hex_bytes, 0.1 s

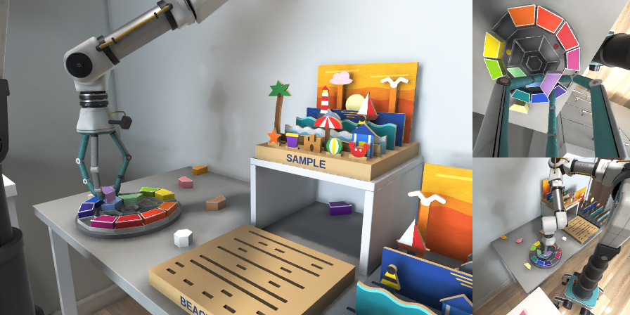R -317 269 769, 0 100 1, -77 0 -64, 32, tips 0 -24 200, 18 13 199, -17 13 199. Base. Camera 346, 0 24 97, 100 2 0

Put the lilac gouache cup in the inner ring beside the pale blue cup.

8097FF8097F47FB7F2E6A800800800800800800800800800800800800
